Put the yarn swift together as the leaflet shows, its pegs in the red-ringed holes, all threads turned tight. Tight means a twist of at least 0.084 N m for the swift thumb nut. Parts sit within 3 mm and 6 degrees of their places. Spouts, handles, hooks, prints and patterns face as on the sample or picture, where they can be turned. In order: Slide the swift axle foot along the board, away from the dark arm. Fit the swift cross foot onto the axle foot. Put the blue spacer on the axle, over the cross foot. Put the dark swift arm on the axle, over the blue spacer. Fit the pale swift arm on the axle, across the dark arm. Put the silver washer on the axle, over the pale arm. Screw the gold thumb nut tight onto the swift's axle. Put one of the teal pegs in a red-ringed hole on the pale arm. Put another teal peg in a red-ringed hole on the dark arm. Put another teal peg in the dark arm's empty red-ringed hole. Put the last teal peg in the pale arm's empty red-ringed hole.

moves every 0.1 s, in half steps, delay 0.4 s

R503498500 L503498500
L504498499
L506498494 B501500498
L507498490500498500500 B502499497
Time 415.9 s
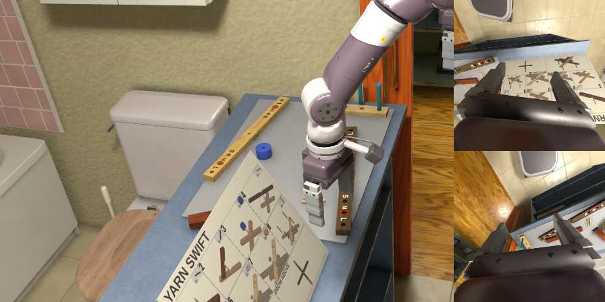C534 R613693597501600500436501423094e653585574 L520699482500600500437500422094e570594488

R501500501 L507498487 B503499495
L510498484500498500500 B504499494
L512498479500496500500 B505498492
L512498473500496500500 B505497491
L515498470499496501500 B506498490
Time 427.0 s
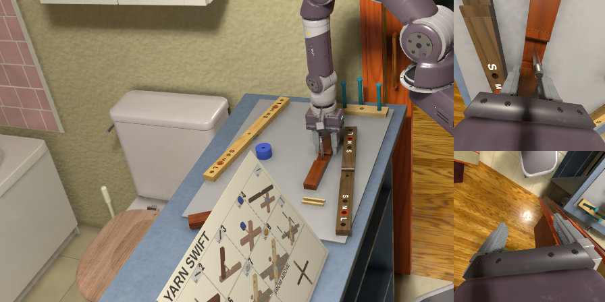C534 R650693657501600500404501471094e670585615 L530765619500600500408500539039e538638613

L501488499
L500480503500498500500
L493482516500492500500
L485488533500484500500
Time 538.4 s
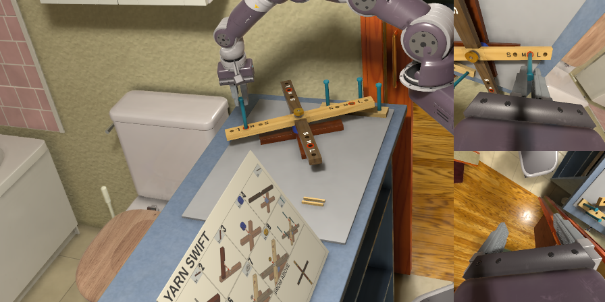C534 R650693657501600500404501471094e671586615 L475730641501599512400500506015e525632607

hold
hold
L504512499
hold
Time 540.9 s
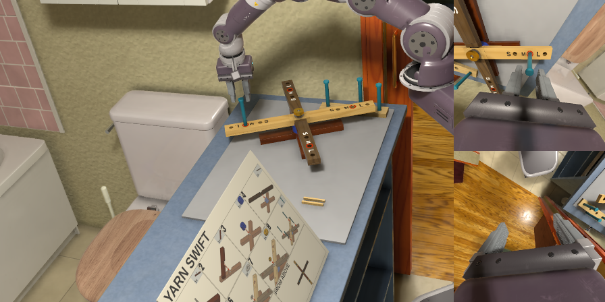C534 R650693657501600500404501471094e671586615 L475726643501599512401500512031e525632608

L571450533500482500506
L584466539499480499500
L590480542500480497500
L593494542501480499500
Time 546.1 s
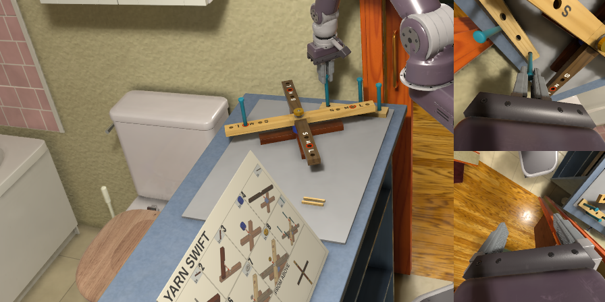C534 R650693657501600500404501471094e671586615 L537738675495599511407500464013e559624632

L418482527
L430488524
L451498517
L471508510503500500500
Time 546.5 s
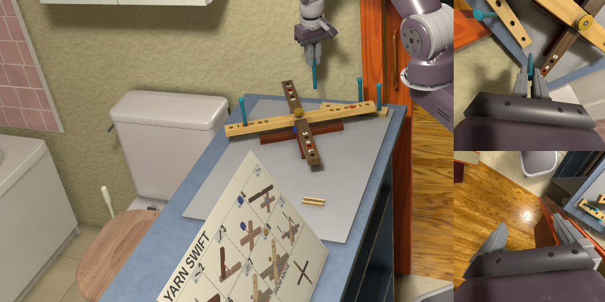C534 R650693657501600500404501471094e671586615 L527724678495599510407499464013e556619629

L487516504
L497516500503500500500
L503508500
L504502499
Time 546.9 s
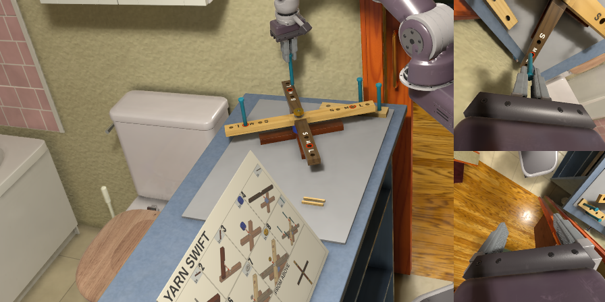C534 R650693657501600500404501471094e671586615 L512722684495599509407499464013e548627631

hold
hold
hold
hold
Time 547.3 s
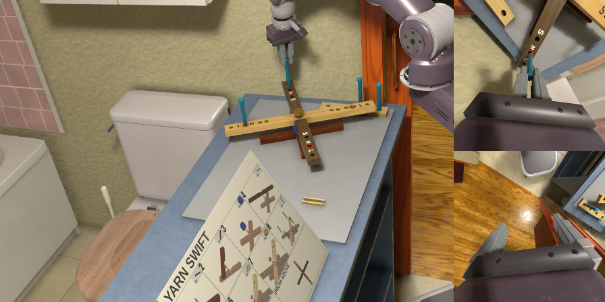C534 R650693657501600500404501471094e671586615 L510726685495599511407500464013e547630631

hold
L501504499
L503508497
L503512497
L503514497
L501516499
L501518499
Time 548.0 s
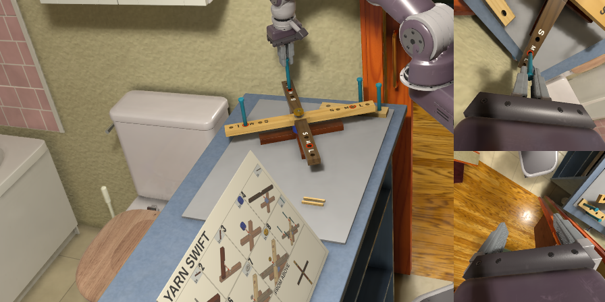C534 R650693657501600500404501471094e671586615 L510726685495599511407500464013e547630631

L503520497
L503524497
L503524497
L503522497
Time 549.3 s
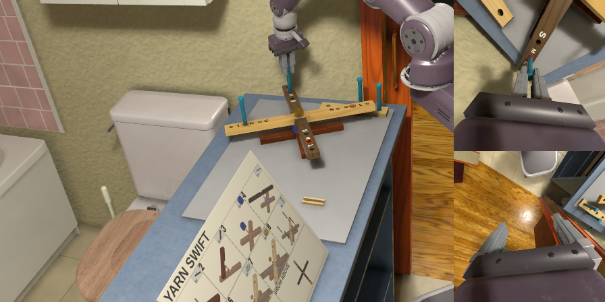C534 R650693657501600500404501471094e671586615 L510734685495599511407499464013e546636633

L503492497
L501486496
L501482496499500499518
hold
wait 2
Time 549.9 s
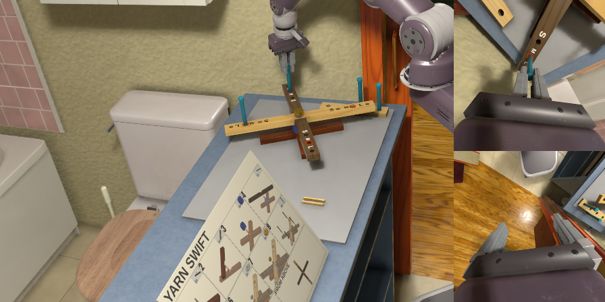C534 R650693657501600500404501471094e671586615 L510733685495599511407499464013e546635633

L501496499
L501486499
L501472499
L503448497500500503500
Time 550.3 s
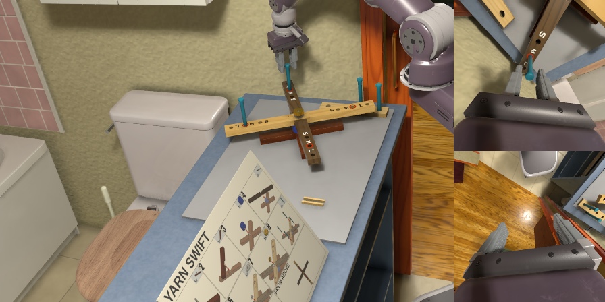C534 R650693657501600500404501471094e671586615 L510731684496599511407500464031e546633632

L507428496
L521424490499500501500
L534430485496502501503
L551440479494506500500
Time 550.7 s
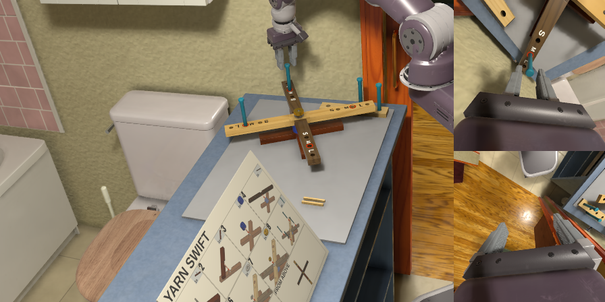C534 R650693657501600500404501471094e671586615 L510727685495599511407500464031e546631632

L567452473496508499500
L581466467496510496500
L591476463496512496505
L595484461494512497500
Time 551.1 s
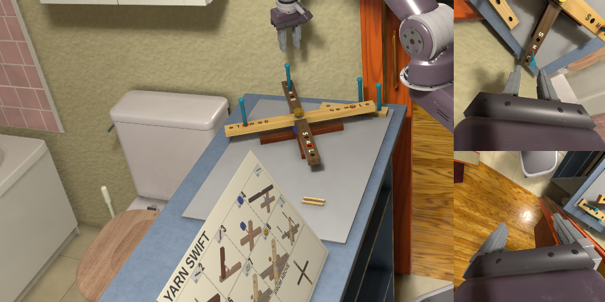C534 R650693657501600500404501471094e671586615 L515711682494599510406497465034e551620628

L597492460494510497500
L597500460496510496500
L595506459494512494500
L594512460493512496500
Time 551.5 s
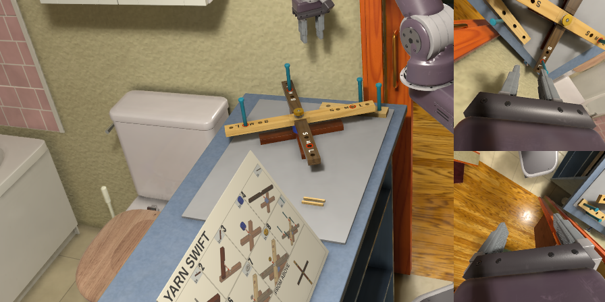C534 R650693657501600500404501471094e671586615 L533705676496600507404498473039e561608622

L593518461494512497500
L584530464494510497500
L572540469494510497500
L555552478497508497500
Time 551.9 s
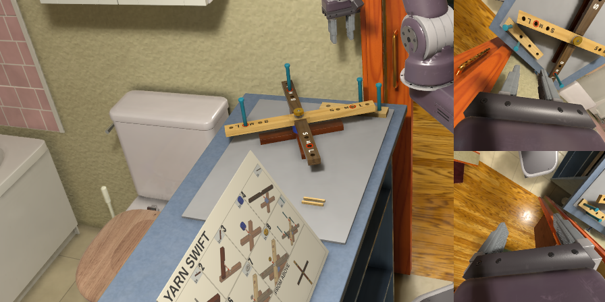C534 R650693657501600500404501471094e671586615 L553705667498600504402499481039e571601617

L539562482
L522572488
L510576493
L503566497
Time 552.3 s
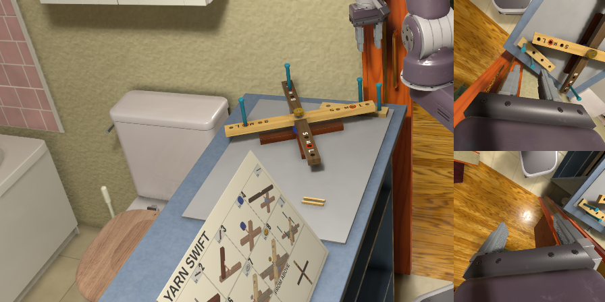C534 R650693657501600500404501471094e671586615 L570712661499600500401499488039e579600617

L501552499500500500500
L501536499
L501520496
L501508496
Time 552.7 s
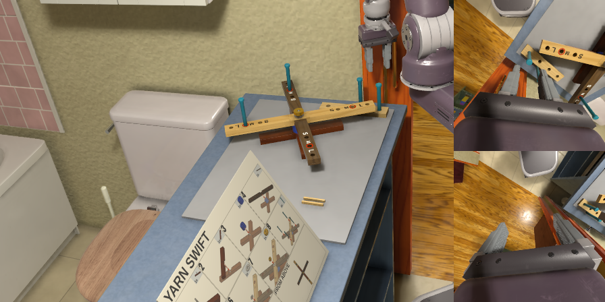C534 R650693657501600500404501471094e671586615 L574728659500600500401500489039e580608625

hold
hold
hold
hold
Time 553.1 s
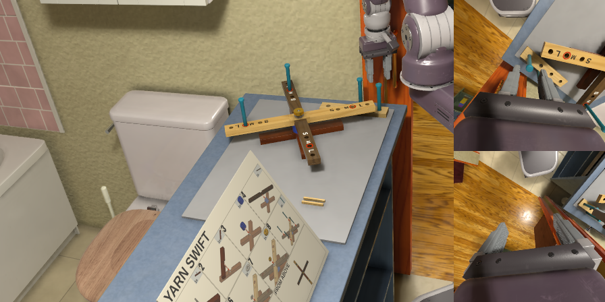C534 R650693657501600500404501471094e671586615 L574736659500600500401500489039e580615630

L499498499
hold
hold
hold
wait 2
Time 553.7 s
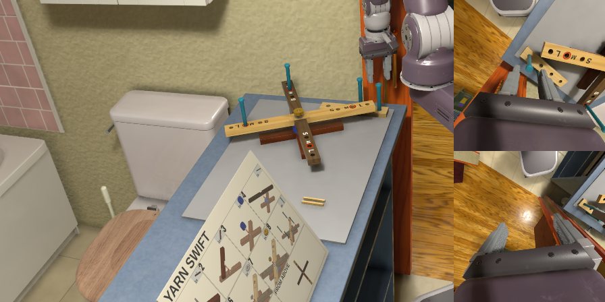C534 R650693657501600500404501471094e671586615 L574736659500600500401500489039e579615630

hold
L500508497
L500520497
L501528499
L501530499
L500526497
L500516497501500499500
hold
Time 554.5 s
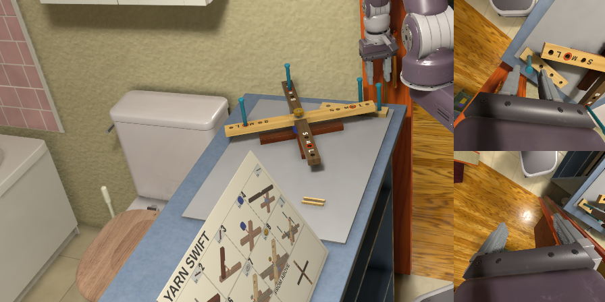C534 R650693657501600500404501471094e671586615 L574738659500600500401500489039e579617631

L501500499
hold
L500500497500500500483
L500498497
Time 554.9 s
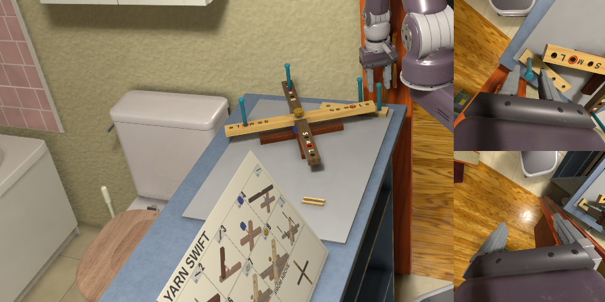C534 R650693657501600500404501471094e671586615 L574744659500600500401500489039e579621634

hold
hold
L501498499500500500478
hold
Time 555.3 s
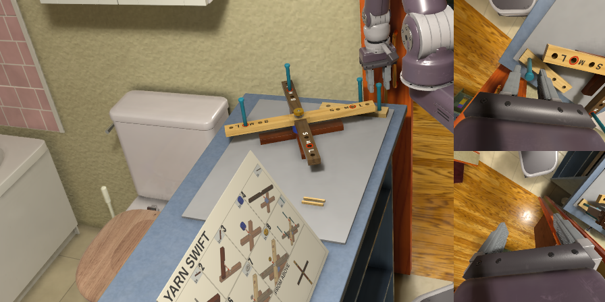C534 R650693657501600500404501471094e671586615 L574744659500600500401500489023e579622634

hold
hold
L500486497
L500468497
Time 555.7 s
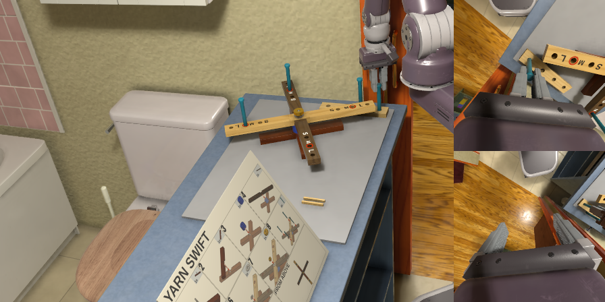C534 R650693657501600500404501471094e671586615 L574744659500600500401500489015e579621634

L500442497
L500420497
L494410492499500501500
L484410485
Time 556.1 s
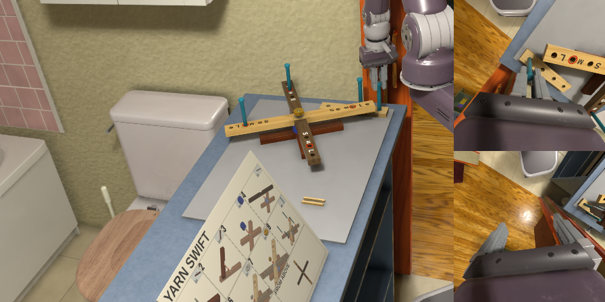C534 R650693657501600500404501471094e671586615 L574742659500600500401500489015e579621633

L468422470
L452438454
L437456442
L427472432
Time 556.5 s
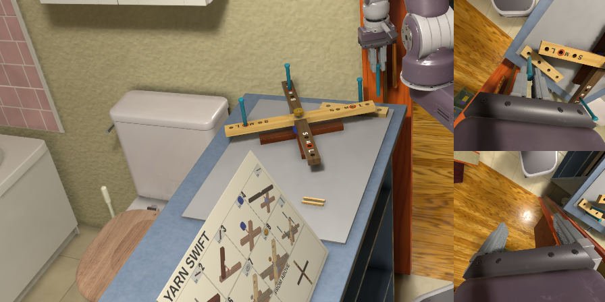C534 R650693657501600500404501471094e671586615 L573725658500600500401500489015e580609625

L422486425
L422494425
L422504425
L421512424
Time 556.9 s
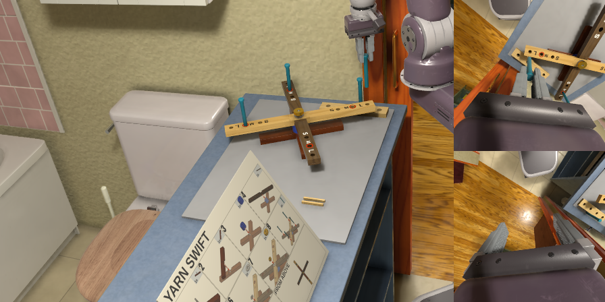C534 R650693657501600500404501471094e671586615 L562713648500600500401500489015e576598612

L421514424
L421514427
L421514427
L424514427
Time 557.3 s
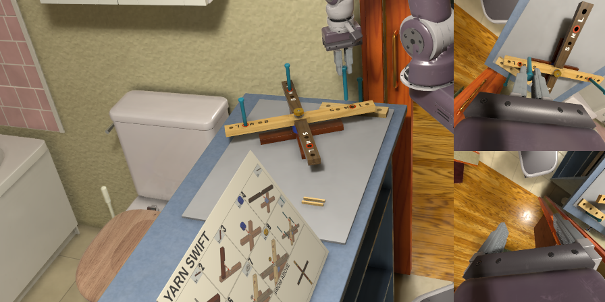C534 R650693657501600500404501471094e671586615 L545712632501600500401501489015e568596603

L432516435
L448520447
L467530465
L483536481
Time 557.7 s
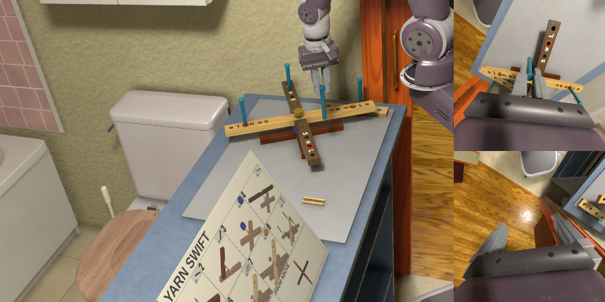C534 R650693657501600500404501471094e671586615 L528716616501600500401501489015e557597597

L493532493
L500522497
L501510499
hold
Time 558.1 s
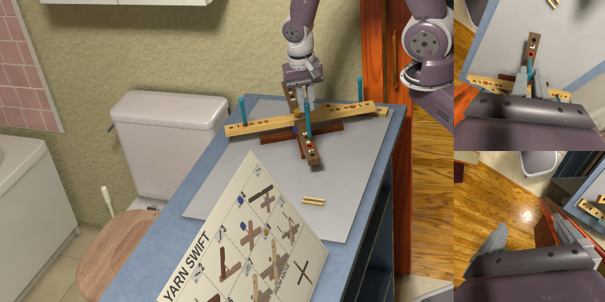C534 R650693657501600500404501471094e671586615 L518721607500600500401500489015e548601592

hold
hold
hold
hold
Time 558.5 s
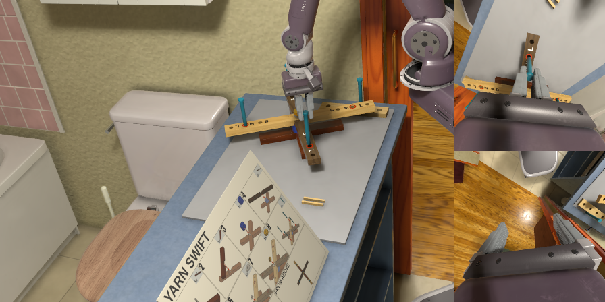C534 R650693657501600500404501471094e671586615 L517726606500600500401500489015e544605594

L504498499
hold
L503498500
hold
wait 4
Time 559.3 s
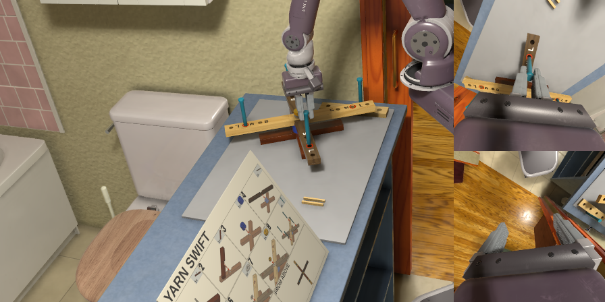C534 R650693657501600500404501471094e671586615 L518726606500600500401500489015e544605594

L503502497
L504508496
L504512496
L501514499
L501516499
L501518499
L501520499
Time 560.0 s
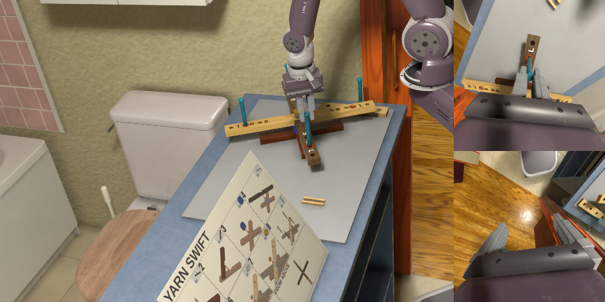C534 R650693657501600500404501471094e671586615 L518727606500600500401500489015e544606594

L501524499
L501524499
L501522499
L501516499
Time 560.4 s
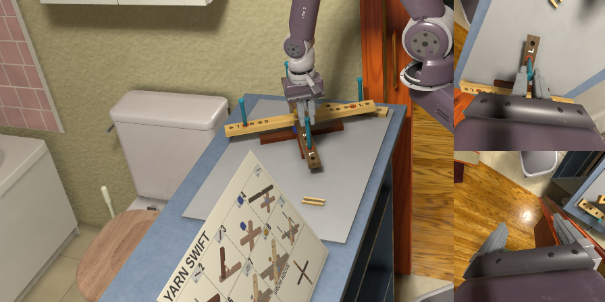C534 R650693657501600500404501471094e671586615 L518731606500600500401500489015e542608595

hold
hold
hold
hold
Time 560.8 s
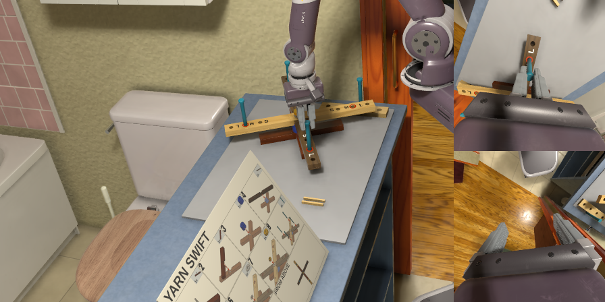C534 R650693657501600500404501471094e671586615 L518734606500600500401500489015e540611595

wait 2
L503502497
L503492497
L501486499
L501484499500500500516
L504488499
hold
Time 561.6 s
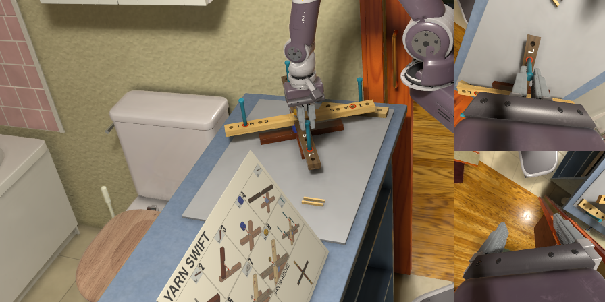C534 R650693657501600500404501471094e671586615 L518733606499600500401499489015e540611595

hold
L501496499
L500486500
L500470500
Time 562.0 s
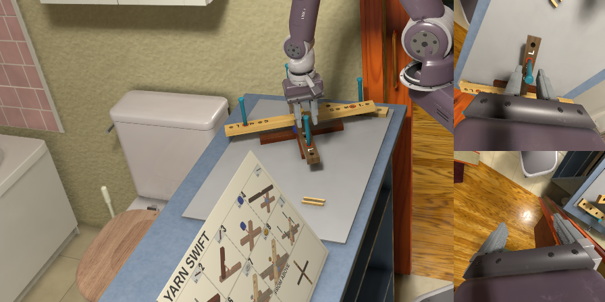C534 R650693657501600500404501471094e671586615 L518731606500600500401500489031e542609595

L504446501
L509426505
L517426519500502500500
L528436535500504500503
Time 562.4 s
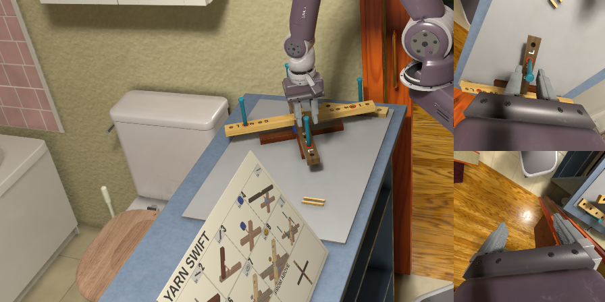C534 R650693657501600500404501471094e671586615 L518729606500600500401500489031e542608594

L541456553500506497500
L548474568500508497500
L555488581500510500500
L561496587500512500500
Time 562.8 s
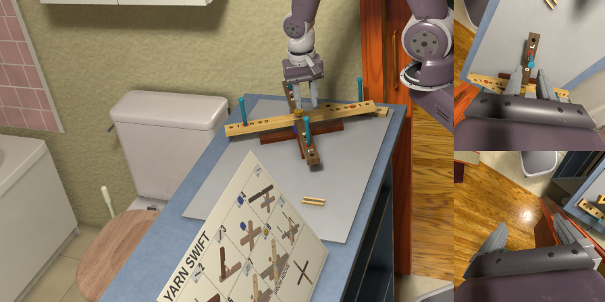C534 R650693657501600500404501471094e671586615 L519716608499600500401499490031e551598591

L564500589501512499500
L564500589503510497503
L565500588503510497500
L565498588501510499500
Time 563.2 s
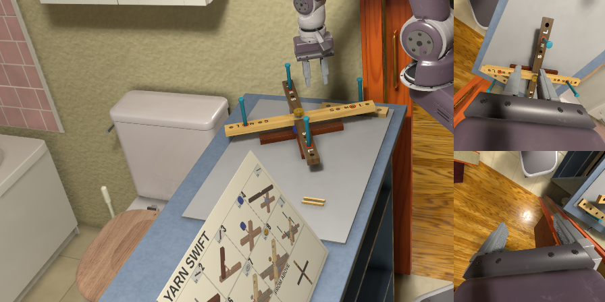C534 R650693657501600500404501471094e671586615 L529709622499600499400499495034e560595596

L564498589501510499500
L564502589501512499505
L561508584501512499500
L554516574503510500500
